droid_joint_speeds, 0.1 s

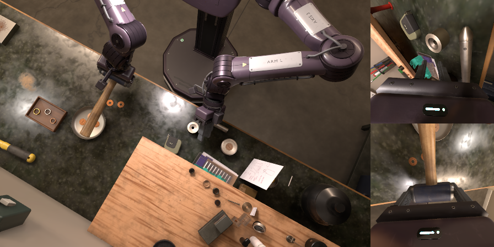R joints 129 11 -127 95 -75 26 -22, 513 -124 88, 11 -27 -96, 7 -96 28, 95. L joints 118 53 -125 125 -64 -41 -133, 538 254 47, 71 20 -67, -69 40 -61, 29. Torso joints 677. Camera 682 252 949, -16 -9 -98, -48 87 0

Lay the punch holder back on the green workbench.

[-0.05, -0.23, 0.07, -0.23, 0.00, 0.41, 1.44, 0.23, 0.01, 0.00, 0.00, 0.00, -0.01, 0.01, 0.00, 0.74, -0.003]
